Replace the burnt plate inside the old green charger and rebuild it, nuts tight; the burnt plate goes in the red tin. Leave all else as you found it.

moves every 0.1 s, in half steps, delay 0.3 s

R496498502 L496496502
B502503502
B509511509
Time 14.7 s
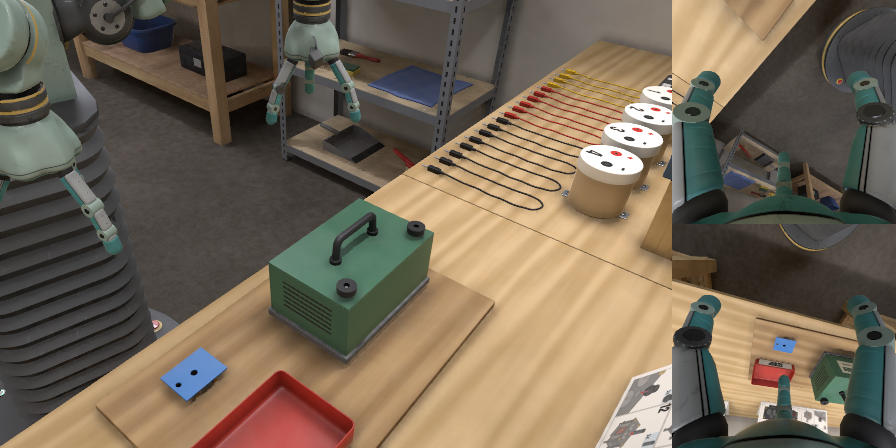C537 R417603385500600500582500558142t500418647i571541647m429541647e353546357 L492602474500600500419500442142t500582647i571459647m429459647e471537541

R500498500 B518522518
L507504501 B526532527
B532541534
B537548539
B540552542
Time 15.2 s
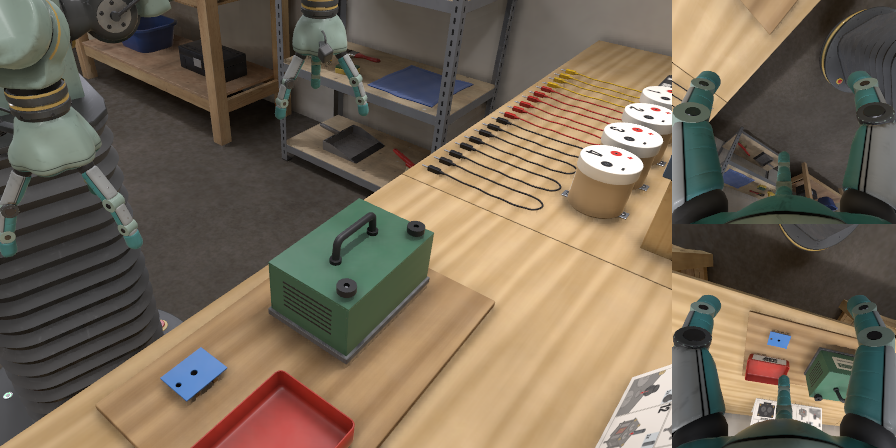C537 R430602387500600500579499561142t500418647i571541647m429541647e368546357 L500601480501600500421501439142t500582647i571459647m429459647e478537546

B540553543
B538551542
B535546537
B530538531
B523528524
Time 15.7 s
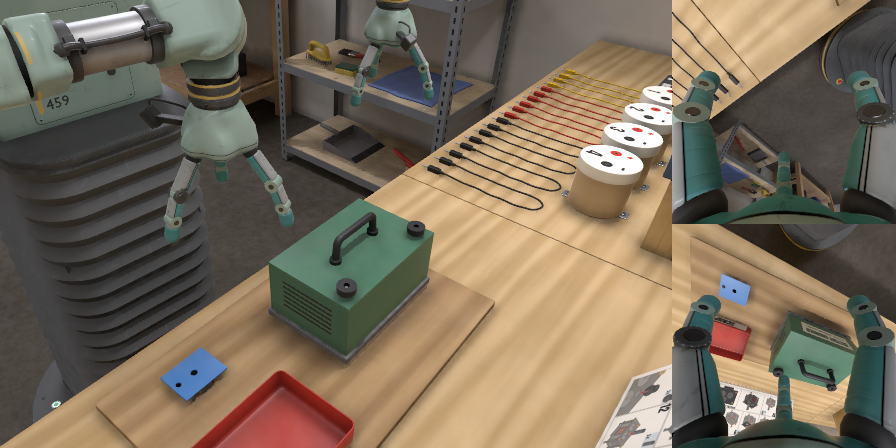C537 R471603399499600500570500571142t500418647i571541647m429541647e407546360 L529602500500600500430500429142t500582647i571459647m429459647e494538560

B514517515
hold
hold
hold
R498498501
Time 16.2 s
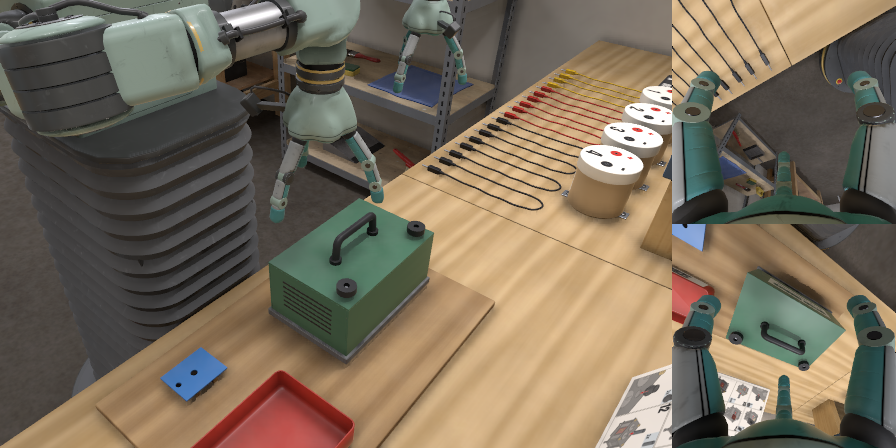C537 R497603410499600500564500577142t500418647i571541647m429541647e440546365 L546602515500600500436500423142t500582647i571459647m429459647e507537575

hold
hold
hold
hold
hold
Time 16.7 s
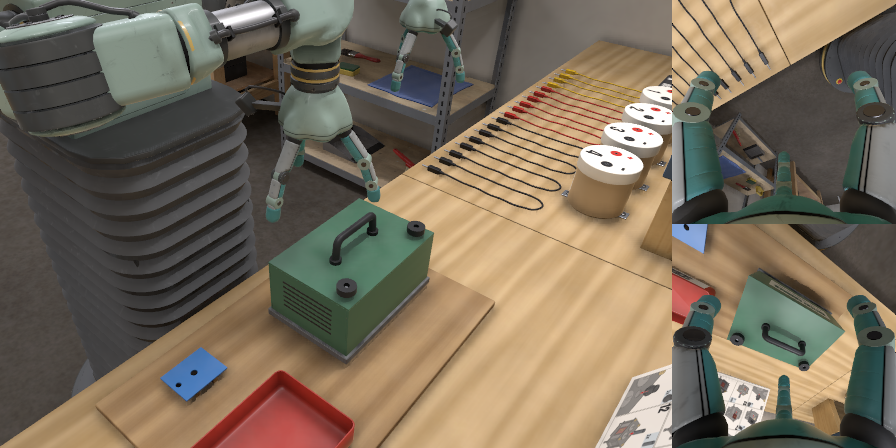C537 R496603410500600500564500577142t500418647i571541647m429541647e441546366 L545602515500600500436500423142t500582647i571459647m429459647e507537574

hold
hold
hold
R500504470500516500500t500506500i495497500m505497500 Lt500494500i495503500m505503500
R501508443500532500500t500512500i490494500m510494500 Lt500488500i489506500m511506500
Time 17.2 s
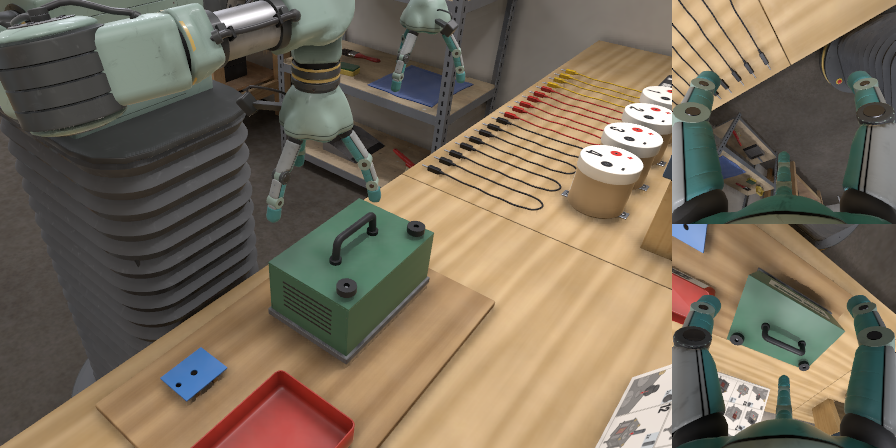C537 R496603410500600500564500577142t500418647i571541647m429541647e440546366 L545601515500600500436500423142t500582647i571459647m429459647e507537574

R502512419500544500500t500511500i490494500m510494500 Lt500489500i490506500m510506500
R507510419500548500500t500509499i491495499m509495499 Lt500491500i491505500m509505500
R513508427499548498500t500506500i491495500m509495500 Lt500494500i490506500m510506500
R519508433499548498500t500505500i490495500m510495500 Lt500495500i490506500m510506500
R523506442499548498500t500506500i490494500m510494500 Lt500495500i491506500m509505500
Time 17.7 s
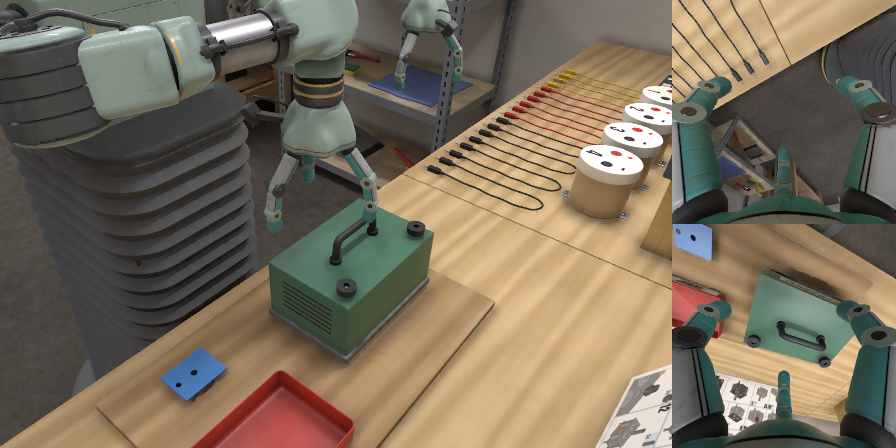C537 R496604401499600500576500565124t500430647i560535647m440535647e438548363 L545602515500600500436500423124t500570647i560465647m440465647e507537574

R528506446500548500500t500507500i490494500m510494500 Lt500493500i490506500m510506500
R533504451500548500500t500508500i490494500m510494500 Lt500492500i490506500m510506500
R534504457500544500500t500508500i490494500m510494500 Lt500492500i490505500m510506500
R524510473499530498500t500508500i490494500m510494500 Lt500492500i490506500m510506500
R511518487t500508500i490494500m510494500 Lt500491500i489506500m510506500
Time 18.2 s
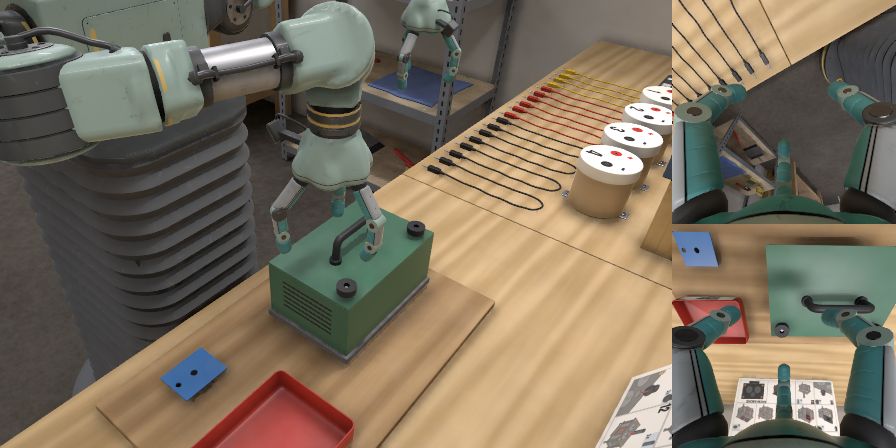C537 R503607386500600500595500530092t500441647i545526647m455526647e436551361 L545602515500600500436500423092t500559647i544475647m456474647e507537574

R501518497t500508500i489494500m511494500 Lt500491500i489506500m511506500
R497512499t500511500i489494500m511494500 Lt500489500i489506500m511506500
R497504499500500500500t500512500i494496500m506496500 Lt500488500i495503500m506504500
Rt500512500i495497500m505497500 Lt500488500i495503500m505503500
Rt500512500i497498500m503498500 Lt500487500i496502500m504502500
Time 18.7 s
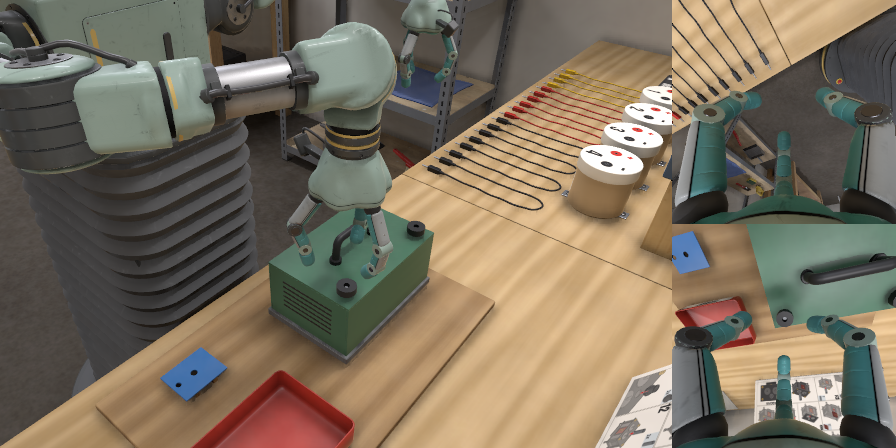C537 R506610382500600500599500517059t500455647i529517647m471517647e438553362 L545602515500600500436500423059t500545647i529483647m471483647e507537574

Rt500505499i493496498m507496498 Lt500495498i492505497m508504497
Rt500519493i475485487m525485487 Lt500481493i474515487m526515487
Rt500503499i498499499m502499499 Lt500494499i494504498m506504498
R496498500t500515495i486492492m514492492 Lt500483494i484509491m516509491
Rt500495504i513508506m487508506 Lt500506503i514492506m486492506
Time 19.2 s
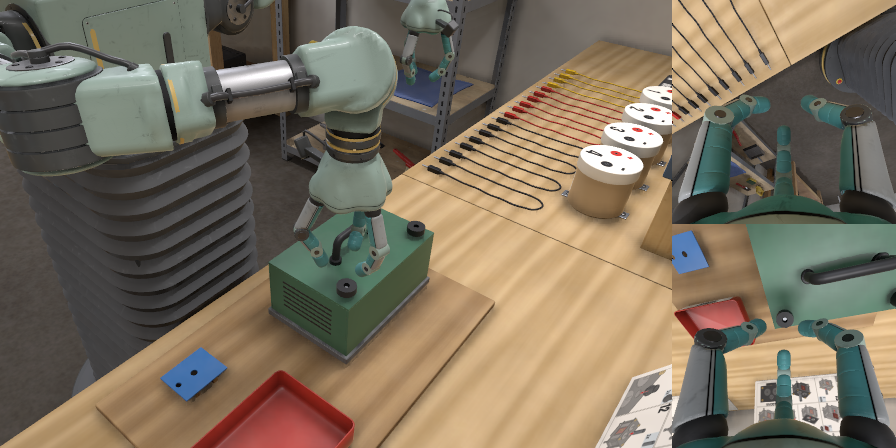C537 R506610382500600500599500517029t500472645i517510644m483510644e438554362 L545602515500600500436500423028t500527645i516491644m484490644e507537574

Lt500507503
hold
Rt500497501
R496496500 L494496501
R494494501 L494494501
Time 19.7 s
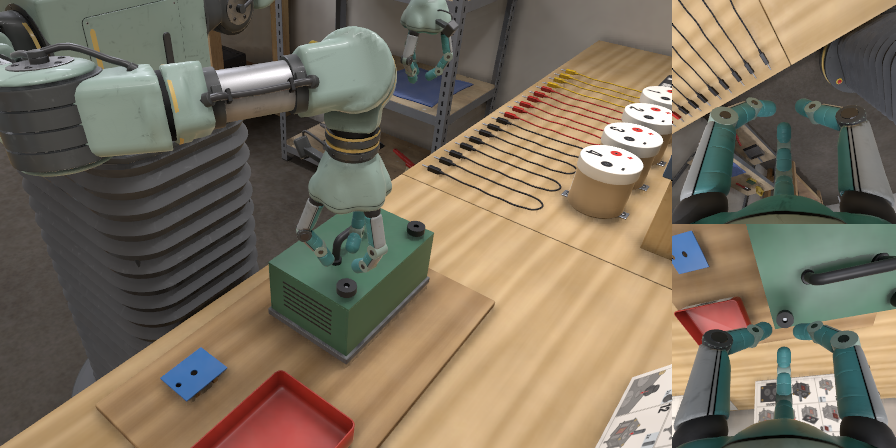C537 R506610382500600500599500517034t500474647i521512646m479512646e438554362 L545602515500600500436500423033t500526646i521488646m479488646e507537574

hold
L494494501
hold
hold
hold
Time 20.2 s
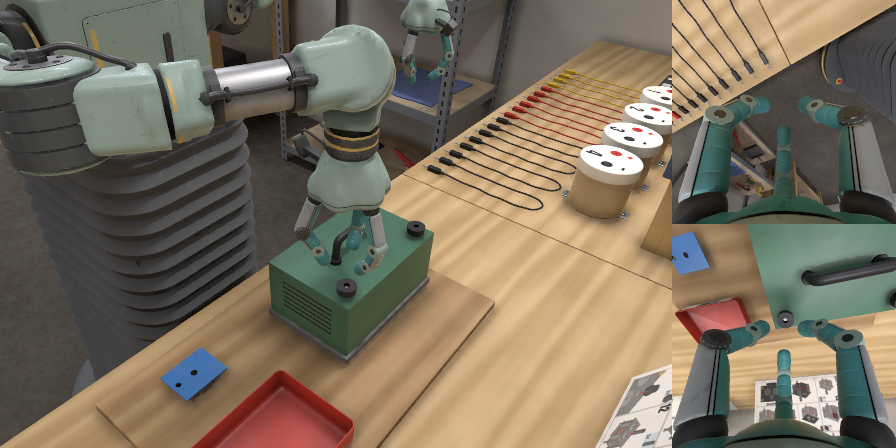C537 R506610382500600500599500517038t500473647i523513647m477513647e438553361 L545601515500600500436500423037t500527646i523487646m477487646e507537575

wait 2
L496500502498500501500
L497502504496500502500
L496506505492498502500
L496508505490498503500e501536515
L496512505487498505500e501550520
L496516500486500508500e505558518
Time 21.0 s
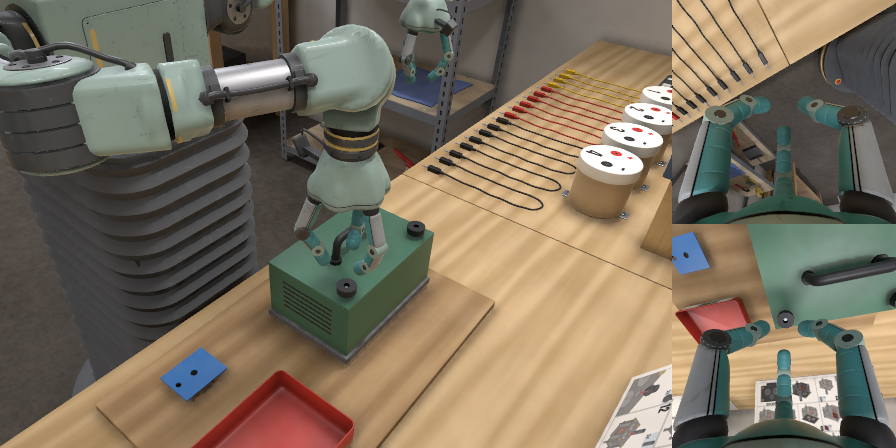C537 R506610382500600500599500517038t500473647i523513647m477513647e438553361 L544602515499600498436498423037t500527646i523487646m477487646e506539576

L495520496484502509500e509564513
L494522489481504508500e510570510
L492526481480506509500e513578507
L491528471478508510500e515586503
L489528458477510512500e524592489
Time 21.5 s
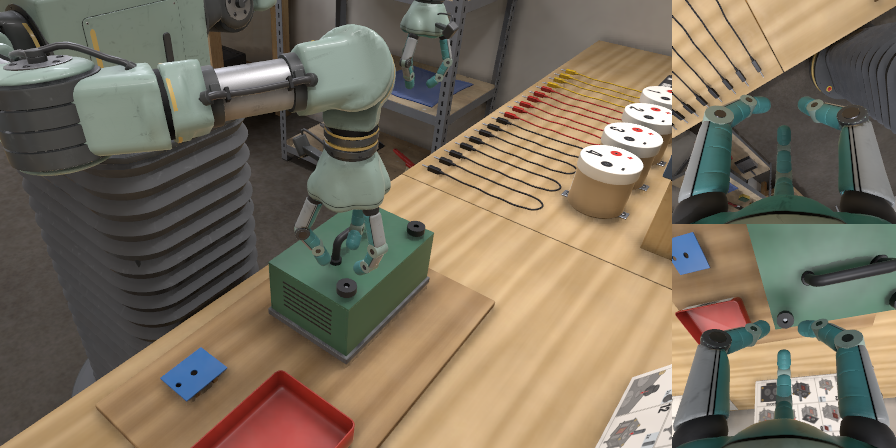C537 R506610383500600500599500517038t500473647i523513647m477513647e438553361 L544606514494599487437486424037t500527646i523487646m477487646e507551580

L489526445476514511500e533598480
L486524432476520511500e538600466
L486518419475524509500e542598452
L483510405475528509500e551588434
L482504394477532508500e557576420
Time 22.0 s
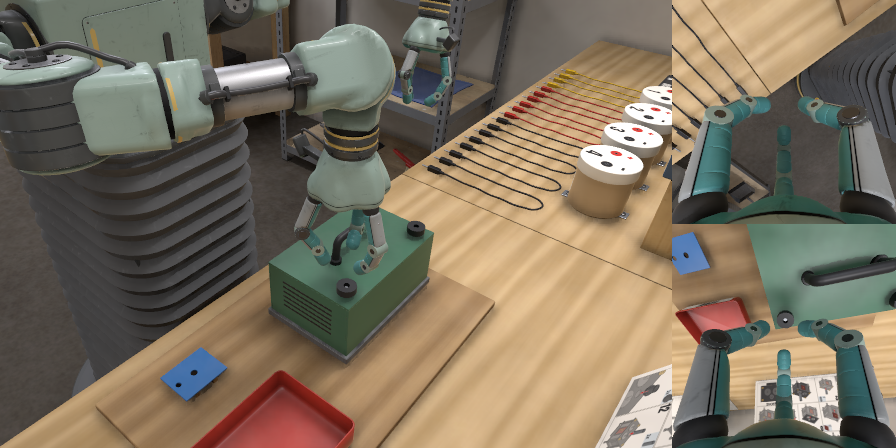C537 R506610383500600500599500517038t500473647i523513647m477513647e438553361 L543612504484594471432468433037t500527646i523487646m477487646e511570578

L482498385480536504500e561560406
L482496382484540500500e559544403
L482496382487542498500e558526396
L482498387492542493500e556506393
R496498500 L485498392495542491500e552492393
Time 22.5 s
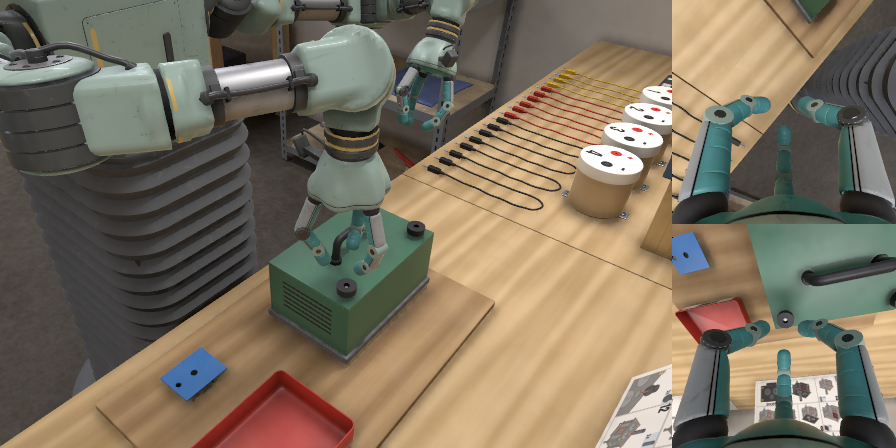C537 R506610382500600500599500517038t500473647i523513647m477513647e438553361 L539614482471588462421456457037t500527646i523487646m477487646e523585562

L486494398500540487500e547478393
L486490403503540485500e541468394
L488488409504540482500e536454394
L491484419507538478500e529442403
L495480428507536476500e523436411
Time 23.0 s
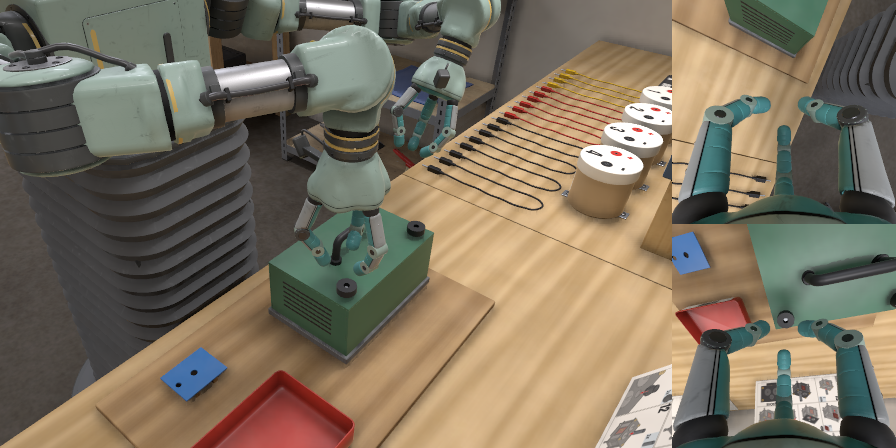C537 R506610382500600500599500517038t500473647i523513647m477513647e438553361 L537613459466589470409460485037t500527646i523487646m477487646e534583539

L498476437509532475500e517430414
Re505500504 L502474444511530474500e511428419
L504472452513526473500e504426427
L508470460513522473500e499428435
L510470468512520476500e496434441
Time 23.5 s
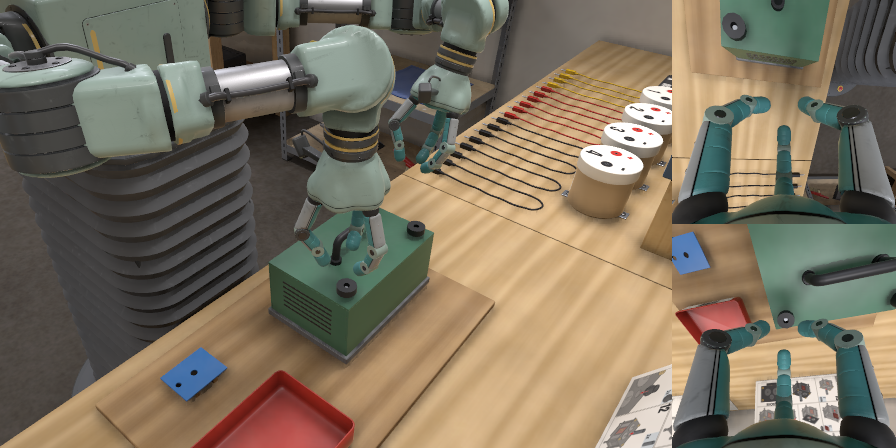C537 R506610382500600500599500517038t500473647i523513647m477513647e438553361 L536610444475595484403476509037t500527646i523487646m477487646e538569521

L512470476511518478500e492438452
L513470482511514478500e491444457
L512472484510512481500e490450460
L510476488508508485500e490460469
L507480492507506487500
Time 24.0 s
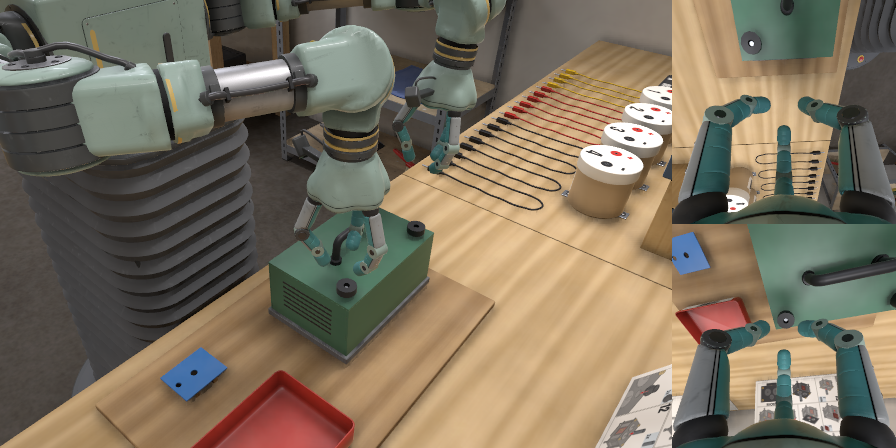C537 R506610382500600500599500517038t500473647i523513647m477513647e438553361 L540604437491599495403492522037t500527646i523487646m477487646e537555510

L504484495504504491500
hold
hold
hold
L489506472500514500500
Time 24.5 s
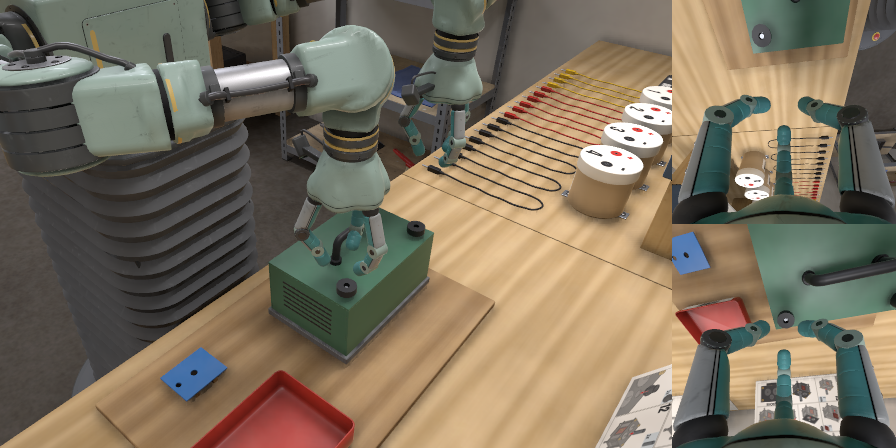C537 R506610382500600500599500517038t500473647i523513647m477513647e438553361 L542601435500600500403500526037t500527646i523487646m477487646e536548505

L481514444499526498500
L470520423499538498500
L465520419499538498500
L459518424500540500500
L457518432500536500500
L466522457500526500500
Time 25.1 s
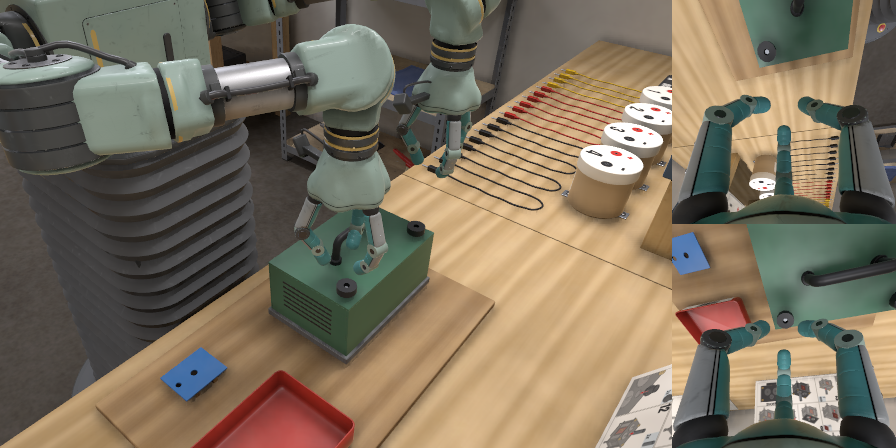C537 R506610382500600500599500517038t500473647i523513647m477513647e438553361 L539604426500600500409500541037t500527646i523487646m477487646e535549495

L480524479
L493520495
L498512501
hold
hold
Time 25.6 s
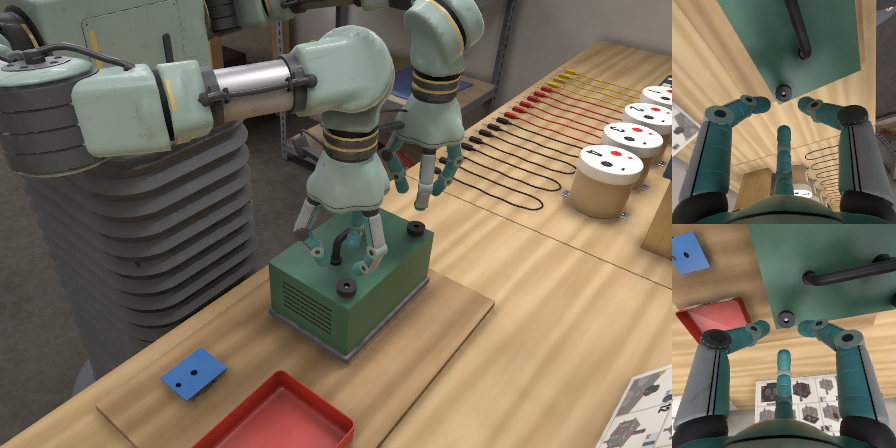C537 R506610382500600500599500517038t500473647i523513647m477513647e438553361 L533609415500600500419500558037t500527646i523487646m477487646e533551486

L496498502
hold
hold
L498498501
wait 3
R498520501 L498520501
R501542502 L499542503
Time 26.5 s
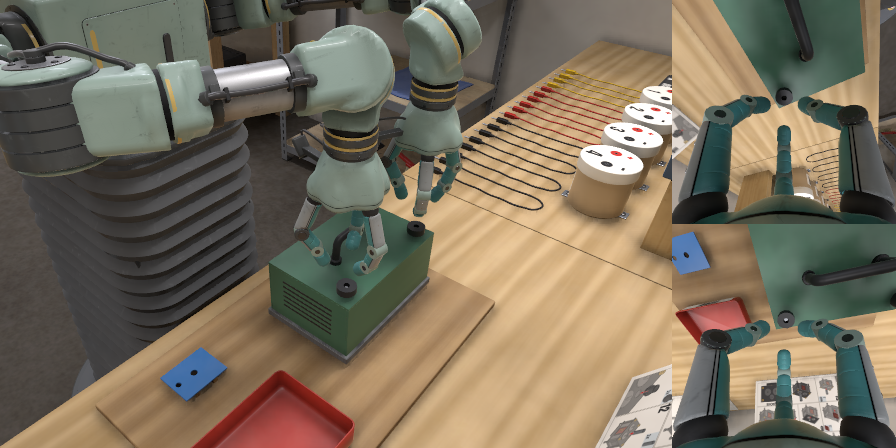C537 R506610382500600500599500517038t500473647i523513647m477513647e438553361 L533610416500600500418500558037t500527646i523487646m477487646e533552486

R503562501 L499562503
R504564503 L501562502
R501550502 L499550503
R499534503 L499532503
R496514502 L496514502
hold
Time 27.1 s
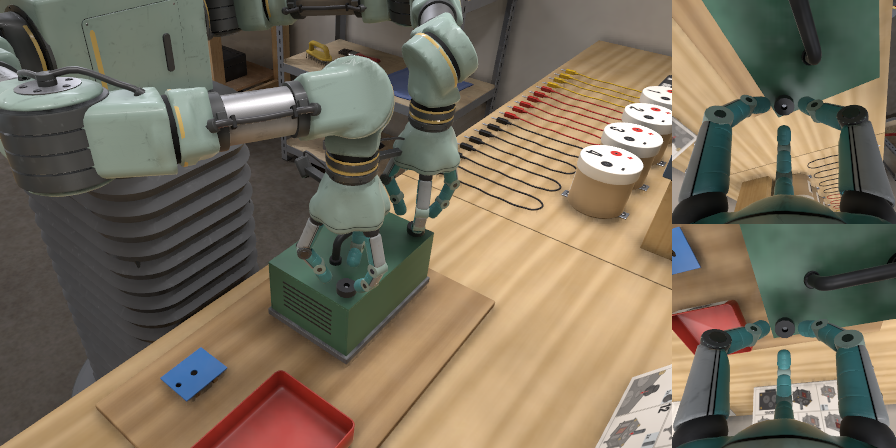C537 R507620382500600500599500517038t500473647i523513647m477513647e439560361 L534620416500600500418500558037t500527646i523487646m477487646e534558486

hold
R497498499t500505500i497498500m504498500 Lt500496500i497502500m503502500
Rt500506500i496498500 Lt500495500
Rt500506500i496497500m504497500 Li496502500m504502500
Rt500506500i496497500m504497500 Lt500495500i496502500m504502500
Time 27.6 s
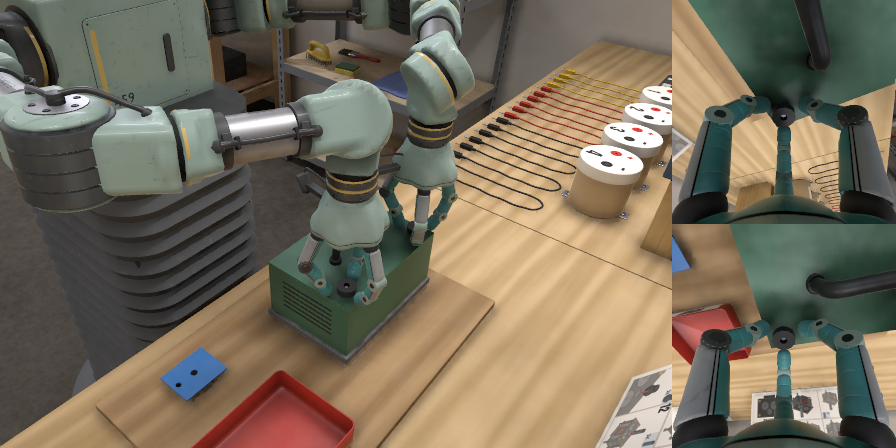C537 R506623383500600500599500517038t500473647i523513647m477513647e439562361 L534624416500600500418500558037t500527646i523487646m477487646e534560486

Rt500506500i496497500m504497500 Lt500495500i496502500
Rt500500499i495498500m505498500 Lt500495500i496502500m504502500
Ri499500500m505498500 Lt500501500i496502500m499500500
Rt500509496i492496496m507496496 Lt500497499i497502499m504502499
Rt500516494i485491492m514492492 Lt500490495i490506494m511507494
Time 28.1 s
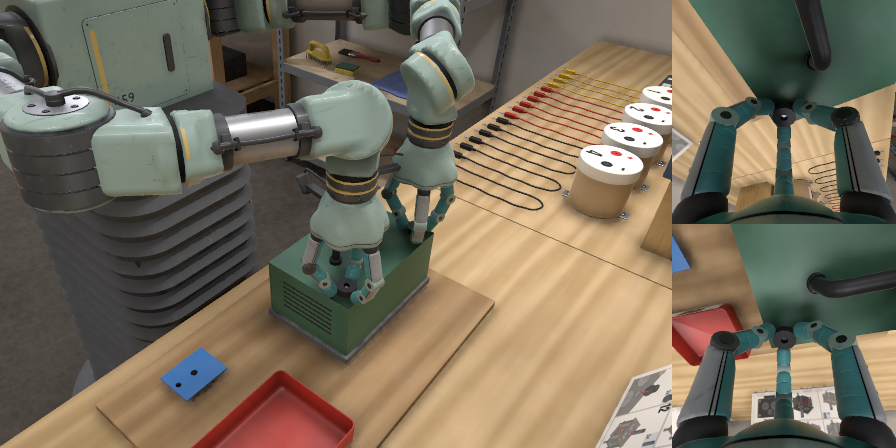C537 R506623382500600500599500517024t500481648i518510647m482510647e439562361 L533624416500600500418500558025t500520647i517490646m482489647e534560486

Rt500520491i479488487m520489487 Lt500486494i487508492m515509492
R499496503499498498500t500518492m519489488 L498496501499498498500
R499496503499488498500 L498496501499488498500t500489495
R499496503499478498500 L498496501500478500500t500489495
R499496503500478500500 L498496501500478500500i488506494
R499496503500476500500 L498496501500476500500
R498496501500444500500 L498496501500444500500
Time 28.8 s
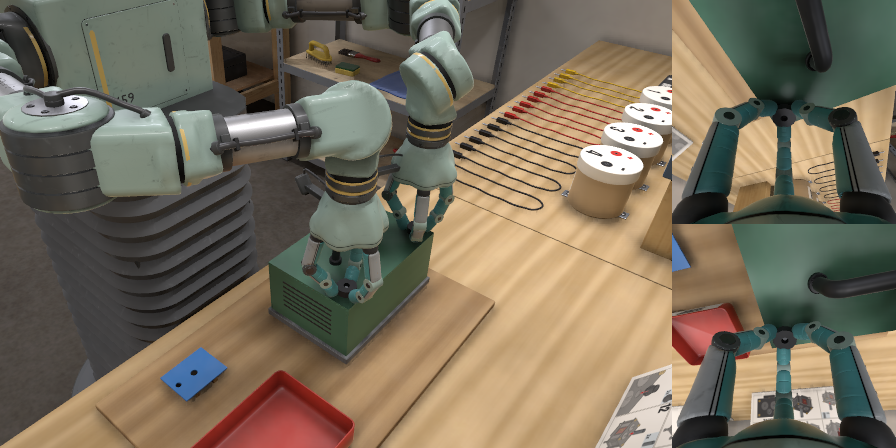C537 R506624382500600500598500520020t500482646i516510646m484508646e439562361 L534624416501600500416500555021t500518646i516492646m483490646e534560486

R498496501500404500500i482486488m520492488 L498496501500404500500e501524497
R498496501500372500500 L498496501500374500500
R499496503500362500500 L498496501499362498500
R499496503500360500500 L498496501499360498500t500487494i485506492m514511492
R497496504500360500500 L496496502499360498500t500486493i483507491m516512490
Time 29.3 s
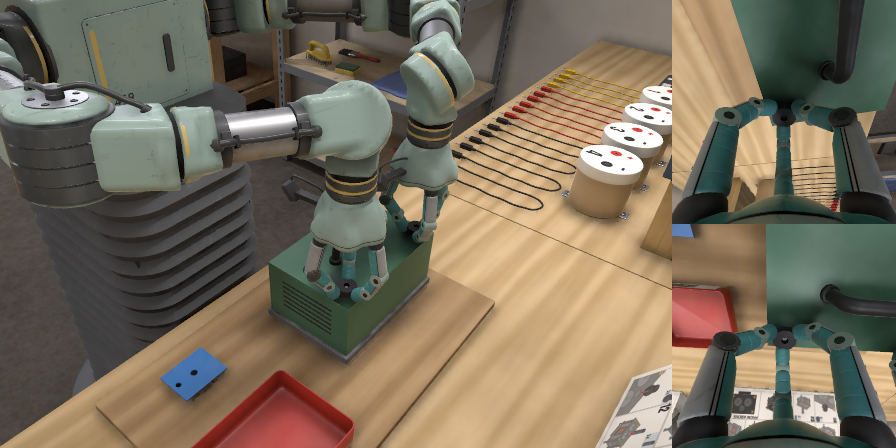C537 R506624382500600500581500558020t500483646i516510646m484508646e439559361 L534624416500600500401500516021t500518646i516492646m483490646e535563486

R496496502500358500500 L496496502500360500500t500484492i481508489m518513489e499532494
R496496502500358500500 L496496502500358500500
R496496502500358500500 L496496502500358500500
R496496502500360500500 L496496502500358500500
R496496502500360500500 L496496502500360500500
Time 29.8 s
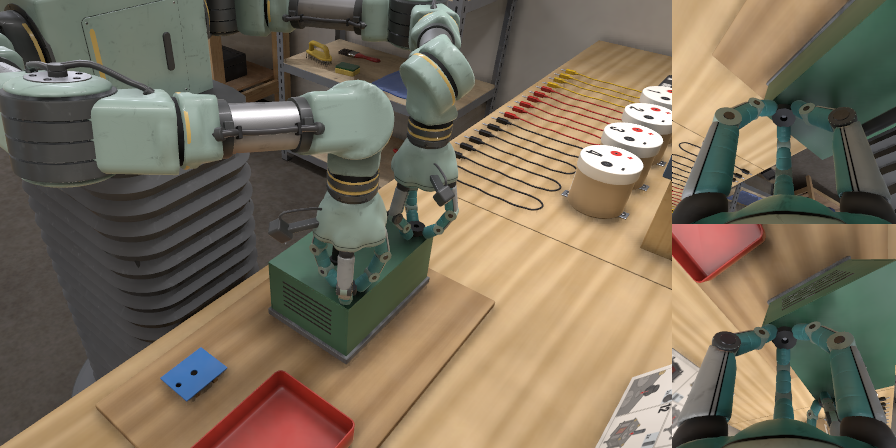C537 R507624382500600500502500600020t500483646i516510646m484508646e439556362 L534624416500600500428500431021t500518646i516492646m483490646e535567486

R496496500500360500500 L495496503500360500500e495538491
R496496500500358500500 L494494501500360500500
R496496500500358500500i481485488m520492489 L494496501500358500500
R496496500500358500500 L494496501502358499500e495516491
R497496499500360500500 L496496500502360499500e496506488
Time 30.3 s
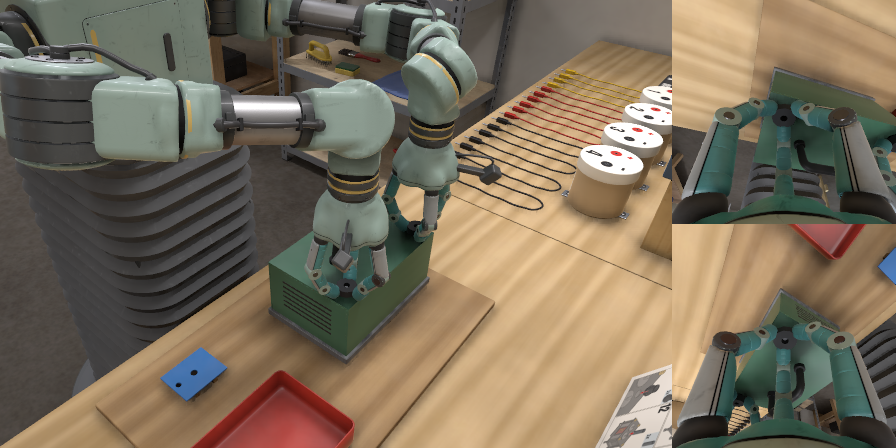C537 R507624383500600499410500543020t500483646i516510646m484508646e440552363 L534624416500600500533500406021t500518646i516492645m484490646e534575486

R496496497500360500500 L495496498502360499500e498492492
R496496497500360500500 L495496498500360500500i481507490m518513489
R496496497500358500500 L495494498499360498500e498498492
R498496496500358500500 L495496498500360500500e498498492
R498496496500358500500 L496496497500360500500e499492494
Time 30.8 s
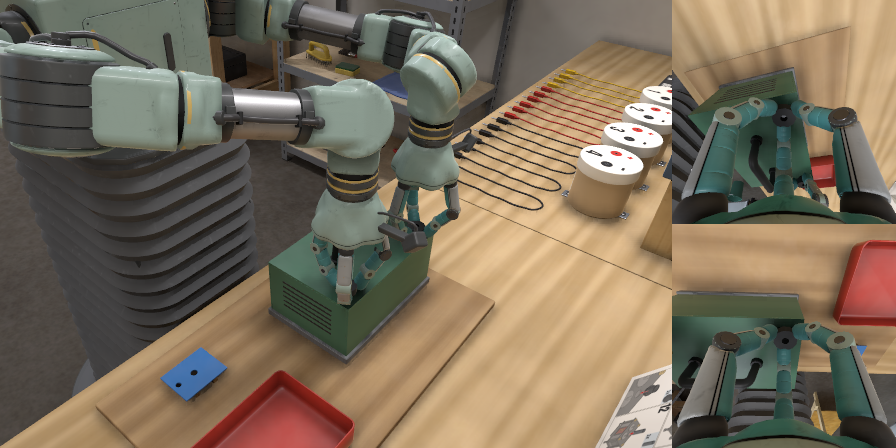C537 R507623383500600500412500453020t500483646i517510646m484509646e440550364 L534624416500600500596500471020t500518646i516492645m484490646e534577485

R499496498500360500500 L496496497500358500500
R499496498500360500500 L496496497499358498500e498502496
R499496498500358500500 L496496497500358500500e498500496
R499496498500358500500 L497496499500360500500
R500496500499366498500 L499496498500368500500
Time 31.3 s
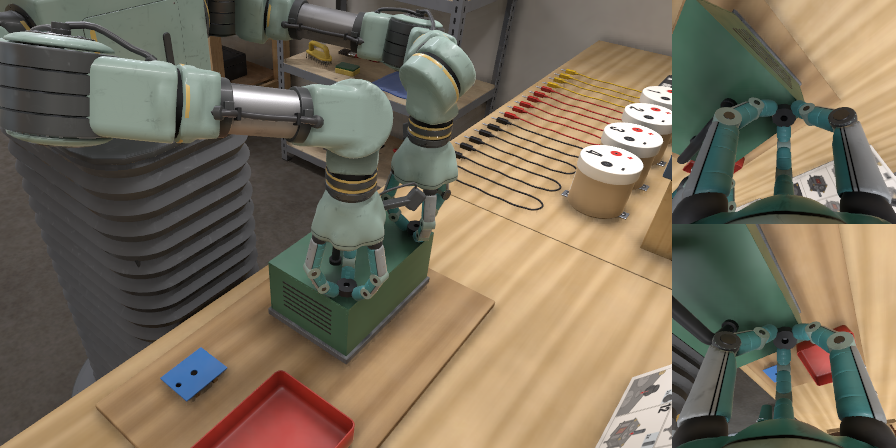C537 R506623383500600500497500400020t500483646i517510646m484509646e440548364 L534623416500600500573500568020t500518646i516492646m483490646e534577485

R500496500499406498500 L499496498499406498500
R500496500499450498500 L499496498499450498500
hold
R500496500500496500500
hold
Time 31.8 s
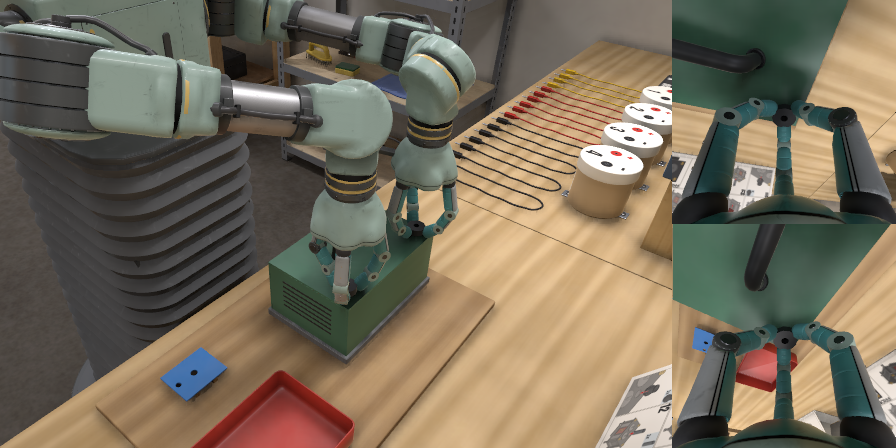C537 R506623383500600500581500441020t500483647i517510646m484509646e440547365 L534623416500600500484500599020t500518646i515492645m483490646e534579485

hold
hold
R501496502499500498500t500512495i485488491m516494492 L499496498500500500500t500488495i485505493m514511492
Rt500504499i495496498m506498498 Lt500496498i495502498m505504498
R501496502499512498500t500499500i501500500m499500500 L500496500500512500500t500501500i501500500m499500500
R500496500500532500500t500498500i502501500m498501500 L498496501500532500500t500502500i502499500m498499500
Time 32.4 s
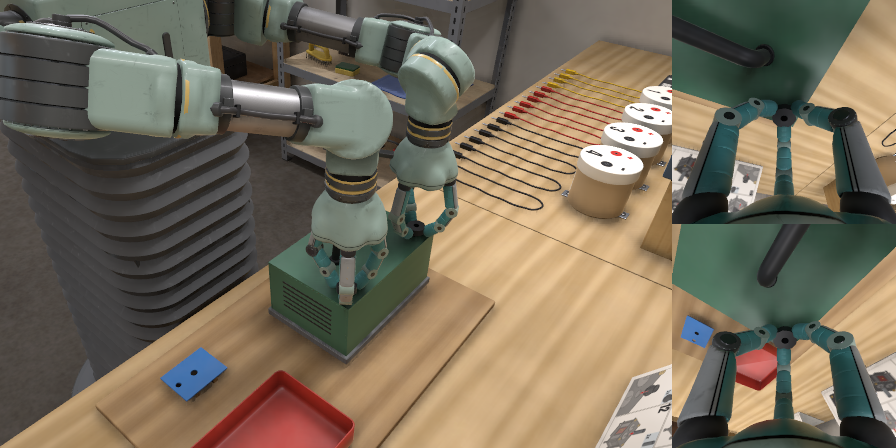C537 R506623382500600500585500448020t500482647i517509646m484509646e440547365 L534623416500600500477500597021t500518646i515492645m483490646e534579485

R498498501500570500500t500498499i503502499m498502499 L498496501500570500500t500502500i503498500m498498500
R498498501500606500500t500497499i503502499m497502499 L498496501500606500500t500503500i503498500m497497500
R499498503500630500500t500494499i505504500m495504500 L498496501500630500500t500506499i505497500m496497500
R496496502500638500500i503502501m495503501 L498498501500640500500i504497500
R496496502499640498500i502502501 L496498502500640500500t500503500i503497501
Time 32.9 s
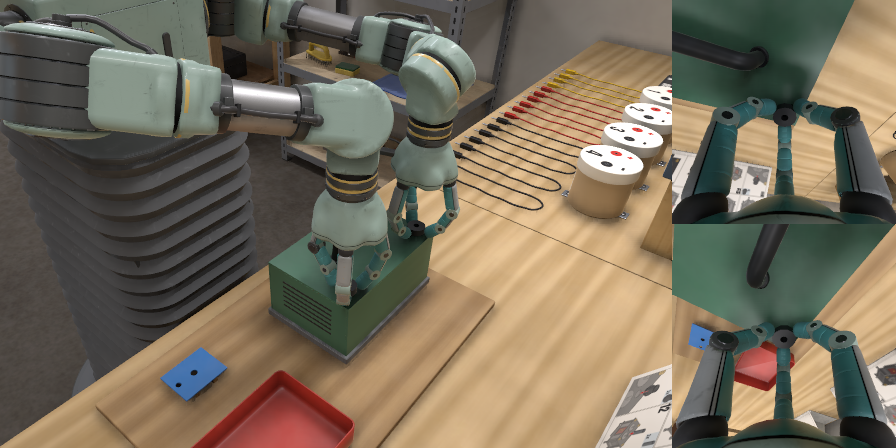C537 R507623382500600500570500429027t500478647i519511646m482510646e440547365 L534623416500600500500500600027t500522647i518490646m481489646e534577485

R496498502499640498500t500499500 L496498502500640500500
R496498502500642500500 L496496502500640500500
R496498500500642500500 L498496501500640500500
R497498499500642500500 L498496501500642500500
R497498499499640498500e503520496 L498496501500642500500
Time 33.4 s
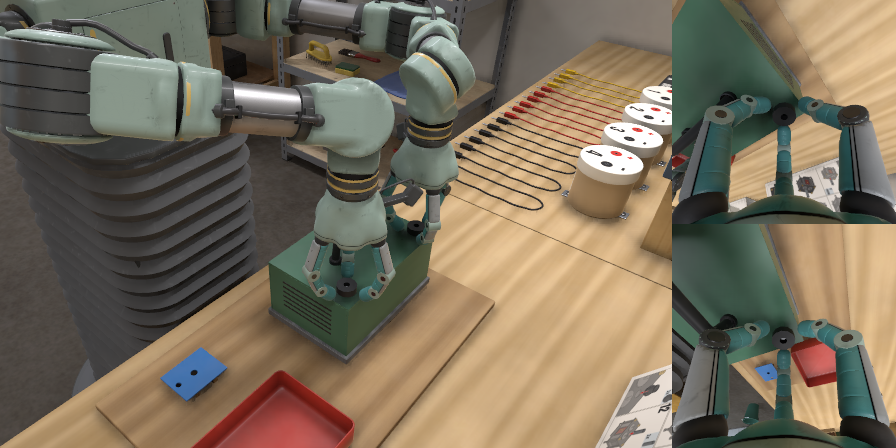C537 R507623383500600500477500403038t500473646i523514647m477513647e440548364 L534623416500600500585500552037t500527646i523487647m477487646e535569486

R498498501499640498500 L498496501500642500500
R496498502500640500500 L496498500500640500500
R496498502502640499500 L497496499500640500500e497484495
R496498500502642499500 L496498500500640500500
R497496499499642498500 L498496501500640500500
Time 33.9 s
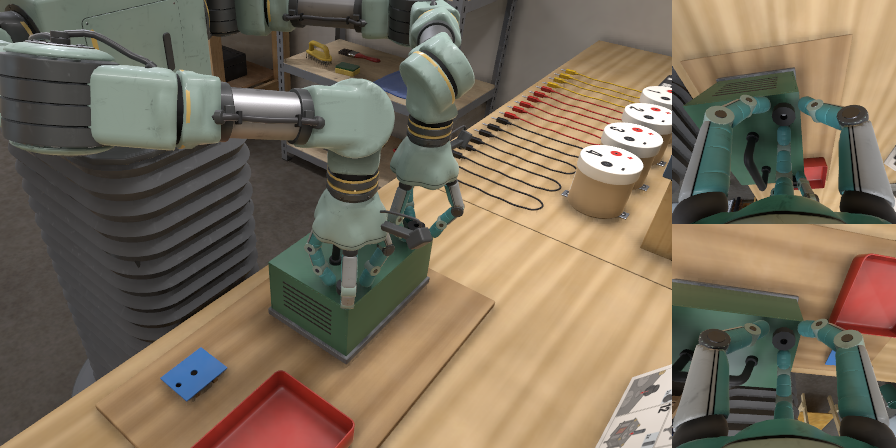C537 R507623382500600499404500471038t500473646i523514647m477513647e440551363 L534623416500600500588500452037t500527647i523486647m477487646e535563487

R498496501500642500500 L498496501500640500500
R496498502500640500500 L498498501500640500500
R496498502500640500500 L496498502500642500500
R496498502500640500500 L496498502500642500500
R498496501500640500500 L498496501500642500500
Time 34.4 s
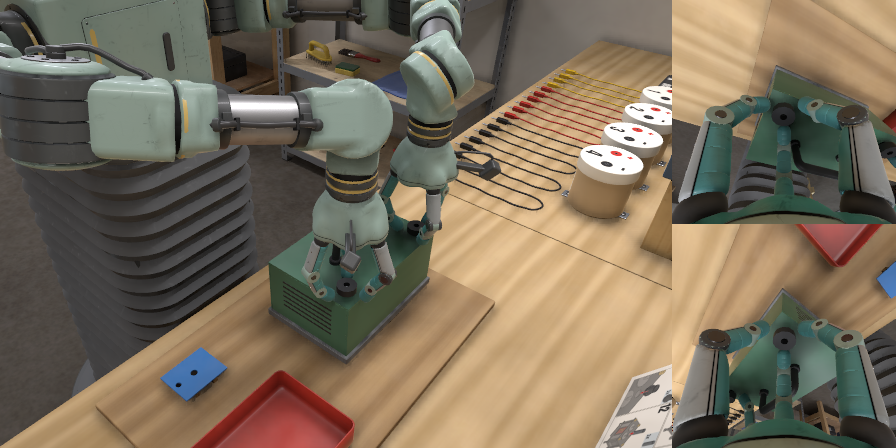C537 R507623382500600500427500568038t500473646i523514647m477513647e439554362 L534623416500600500503500400037t500527647i523486647m477487646e534559486

R498498501500640500500 L498496501500640500500
R497498499500642500500 L498496501500640500500
R496498502500642500500 L498496501500640500500
R496498502500642500500t500504500i496497500m504498500 L496498502502640499500t500496500i496503500m503502500
R498498501500640500500t500505500i495497500 L497498499500642500500t500495500i495503500m504502500
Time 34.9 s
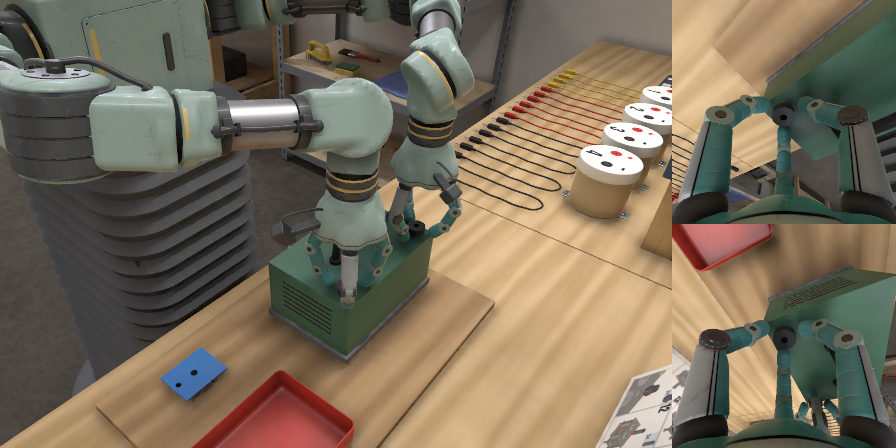C537 R507623383500600500522500598038t500473646i523514647m477513647e439557362 L534623416500600500415500447037t500527647i523486647m477487646e533554486

R496498500500632500500t500505500m505498500 L498498501500634500500t500495500
R497498499499596498500t500505500i495497500m505497500 L498496501500596500500t500495500i495503500m504502500
R498496501499548498500t500505500i495497500m504497500 L496496502500546500500t500495500i495503500m504502500
R498498501500482500500t500505500i495497500m504497500 L496496502500482500500t500499500i495503500m504502500
R498498501500430500500t500501499i497499498m502499499 L498498501500430500500t500501499i499500499m501501500
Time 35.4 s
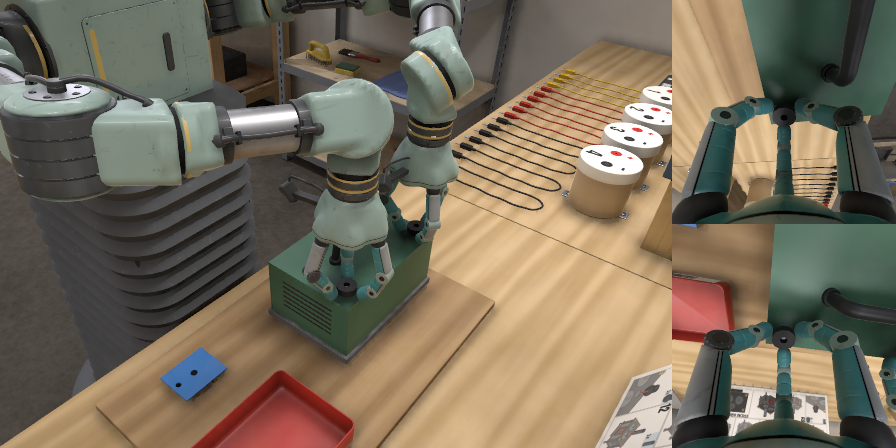C537 R507623382500600500595500533028t500478646i519511647m481511647e439560361 L534623416500600500411500545028t500522647i519489647m480489646e533551485

R498498501500390500500t500507496i490494494m509495495 L498498501500390500500t500493497i491505495m507505496e503522496
R496498502500370500500t500513493i483489489m517492490 L498498501500370500500t500487495i483509491m514509492
R496496502500362500500t500516492i479486487m521490488 L496498502500362500500t500483493i478512487m520512488
R496496502500360500500t500515493 L497496504500360500500
R496494502500360500500m520491489 L497496504499360498500i479510488
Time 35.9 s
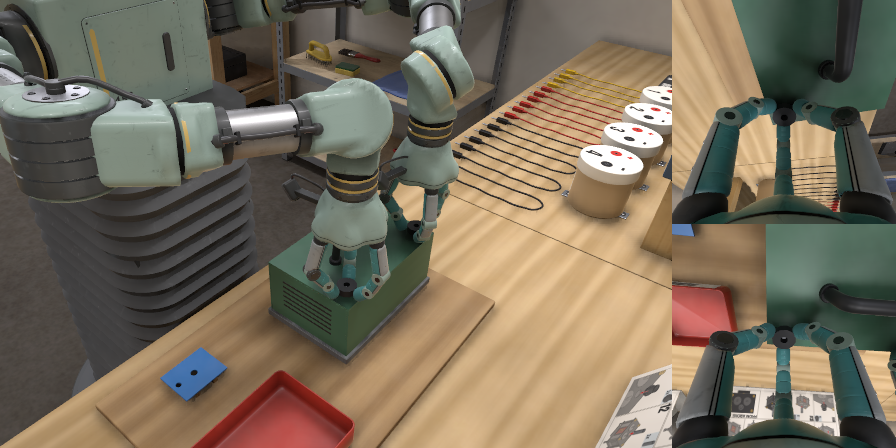C537 R507623382500600500581500559022t500481646i516510647m483508646e439559361 L534623416500600500401500516022t500519646i517492647m483490646e533553485

R496494500500360500500m520492489 L496496502499360498500i478509488m519513489
R496496500500358500500i480486488m521492489 L496496502500358500500m518513489
R496496500500358500500 L496496502500358500500
R496494500499358498500 L496496502500358500500
R497494499499360498500 L494496501500360500500
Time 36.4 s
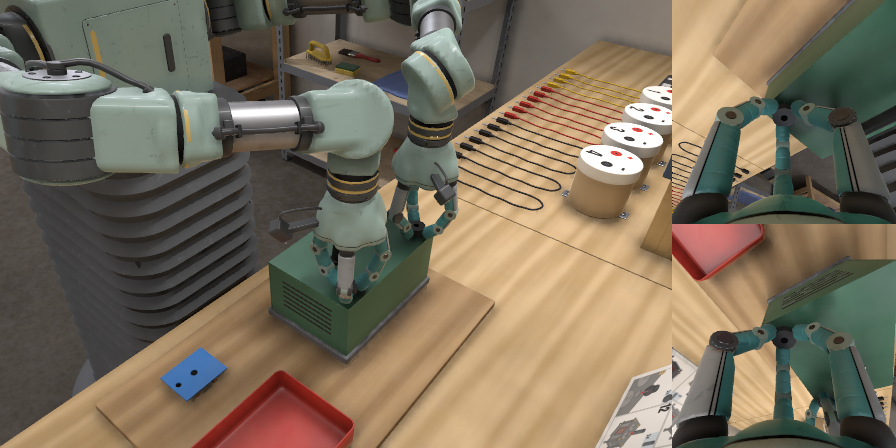C537 R507623383500600500491500600020t500482646i516510646m484508646e439555362 L534623416500600500435500424020t500518646i516493646m484489646e534556486

R497496499499360498500i480485487m521493488 L494496501500360500500e502528495
R497496499500360500500 L494496501500360500500i478508488
R497494499500358500500 L496496500500358500500
R497494499500358500500 L495496498500358500500
R497494499499358498500 L495496498500358500500
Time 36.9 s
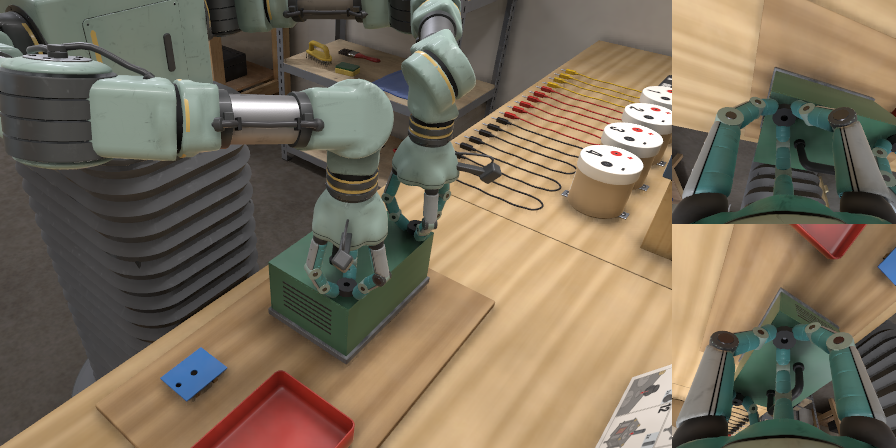C537 R507623383500600500409500542020t500482645i516510646m484508646e439552363 L534623416500600500533500406020t500518646i516493646m484489646e534561487

R499496498499360498500 L495496498500360500500
R499496498499360498500i481485488m521493489 L495496498500360500500e499534494
R499496498500358500500 L495496498500360500500
R499494498500358500500 L496496497500360500500i477507488
R499494498500358500500 L496496497500360500500
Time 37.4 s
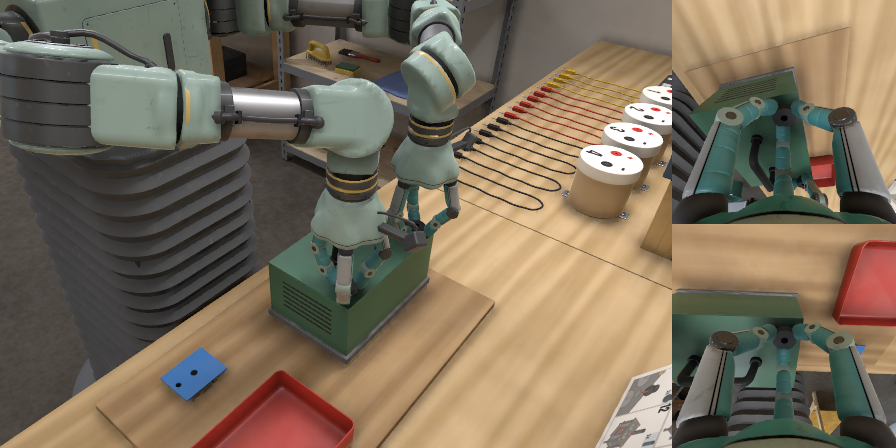C537 R506623383500600500418500443020t500482645i516510646m484508646e440549364 L534623416500600500598500482020t500518646i516493646m484489646e535566487

R500496500500360500500 L496496497500360500500
R500496500500358500500 L496496497499358498500
R500496500500358500500 L498496496499358498500
R500494500502358499500 L498496496499360498500
R501496502502360499500 L499496498500360500500
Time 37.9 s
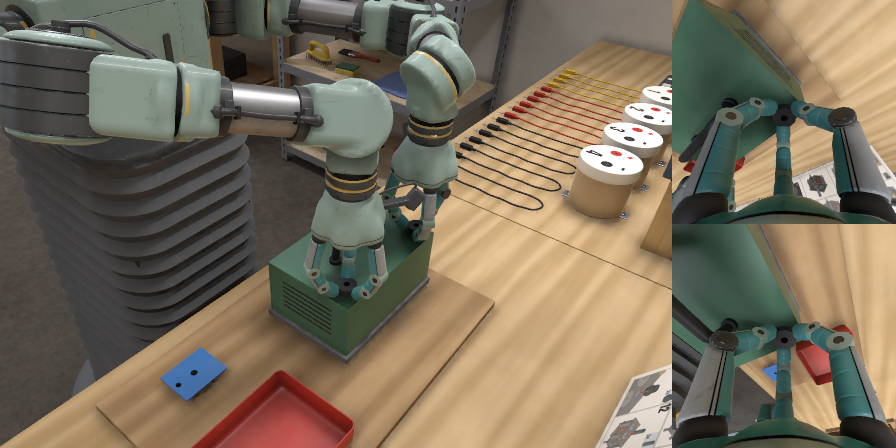C537 R506623383500600500508500400020t500482646i516509646m485509646e440548365 L534623416500600500566500575020t500518646i515492646m484490646e535572486

R501496502500366500500 L499496498500368500500
R499496503500404500500 L499496498499404498500
Ri480486487m521494489
R499496503500484500500 L500496500499484498500
hold
